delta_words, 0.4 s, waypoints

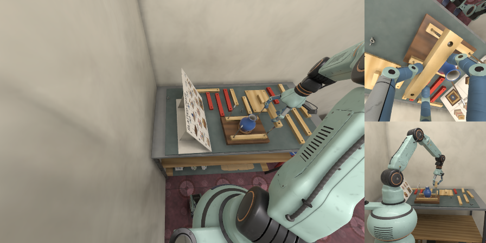R 480 541 401, -13 99 0, -99 -13 -5, 58, tips 0 -13 145, 42 26 147, -42 26 147. Base. Camera 737, 0 84 54, 100 0 0

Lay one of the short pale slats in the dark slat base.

R down 60 tipaway 0 close 15t500505497i500496500m500496500
